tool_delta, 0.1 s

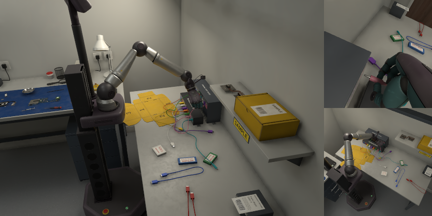R 228 859 1358, 29 96 5, 16 0 -99, 0, tips 18 36 105, 19 55 107, 6 45 63, -10 43 56, -22 42 51. Base. Camera 1819, -2 53 85, 100 4 0

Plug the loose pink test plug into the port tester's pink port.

R506500502t502513494i503486491r500500500l500500500 B500500500
